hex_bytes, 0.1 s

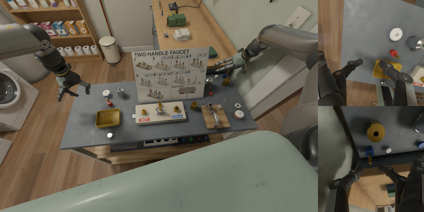R 481 579 661, -4 93 37, -100 -3 -5, 35, tips 0 -28 145, 23 100 131, 0 25 147, -23 99 132. L -413 527 406, 0 100 1, 96 0 28, 39, tips 0 29 145, 23 -103 129, 0 -28 147, -23 -103 129. Base. Head -16 58. Camera 669, 0 85 53, 100 0 0

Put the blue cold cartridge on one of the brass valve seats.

82A806853800800800B83800800800800800800800800800800800800800800800800800800B26800800800800800800800800800800800800800800800800800
